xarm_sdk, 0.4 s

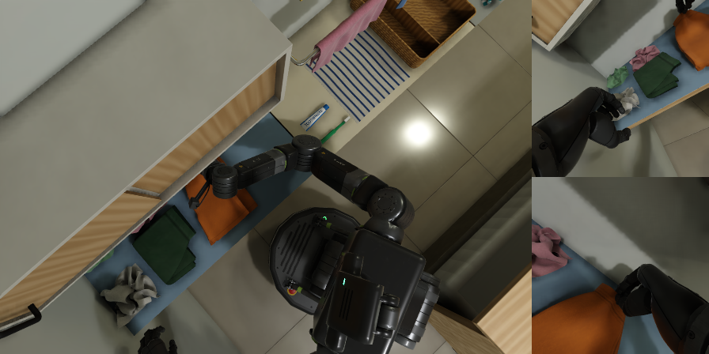R 628 -132 87, 25 -8 -97, 92 -29 26, 0, tips 15 48 121, 19 59 126, 4 55 125, -13 51 122, -28 52 109. L 448 360 153, 13 -5 -99, -93 34 -14, 30, tips 15 -25 124, 21 -69 125, 4 -69 125, -12 -70 122, -27 -72 109. Base. Camera 339 -58 1179, 5 -11 -99, -90 -43 0
right.set_servo_cartesian([628.4, -132.5, 86.8, 165.0, -0.1, 72.6])
right.set_gripper_position(0)
right.move_thumb(15.1, 47.9, 120.5)
right.move_index(18.8, 58.6, 126.1)
right.move_middle(4.3, 55.4, 125.2)
right.move_ring(-12.9, 50.7, 121.6)
right.move_little(-27.5, 52.4, 109.2)
left.set_servo_cartesian([447.9, 360.2, 152.9, -171.9, 0.1, -110.1])
left.set_gripper_position(263)
left.move_thumb(15.0, -24.5, 124.2)
left.move_index(21.0, -69.0, 125.1)
left.move_middle(3.8, -69.5, 125.1)
left.move_ring(-12.4, -69.7, 121.8)
left.move_little(-27.2, -72.0, 109.4)
base.move(0.0, 0.0, 0.0)

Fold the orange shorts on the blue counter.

right.set_servo_cartesian([612.3, -128.5, 123.2, 154.8, -0.4, 76.4])
right.move_thumb(18.8, 66.2, 111.0)
right.move_index(19.6, 39.4, 118.4)
right.move_middle(4.8, 47.9, 121.7)
right.move_ring(-12.9, 51.3, 121.6)
right.move_little(-27.3, 53.1, 109.2)
left.set_servo_cartesian([447.6, 359.9, 153.3, -171.9, 0.1, -110.1])
left.set_gripper_position(260)
left.move_thumb(15.1, -25.1, 124.3)
left.move_index(20.9, -68.5, 125.1)
left.move_little(-27.1, -72.1, 109.4)
base.move(-0.1, 0.0, 0.0)
